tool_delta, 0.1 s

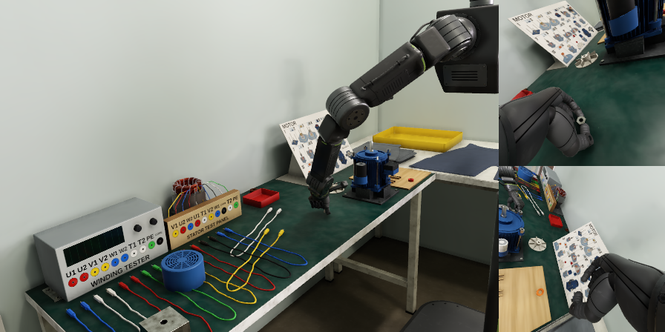R 571 304 1804, 0 100 0, -100 0 5, 10, tips 14 23 90, 15 56 92, 5 36 62, -9 34 56, -18 32 50. L 232 619 1361, 21 98 6, 13 4 -99, 3, tips 15 -26 90, 15 -48 92, 6 -37 56, -8 -33 51, -18 -33 46. Base. Camera 627, -2 29 96, 100 8 0

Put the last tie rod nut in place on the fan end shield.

R500500500t500499500i499500500m500500500r500500500l500500500 L500500498501478501497t501494497i501507497m500500498r500500499l500500498 B500500500
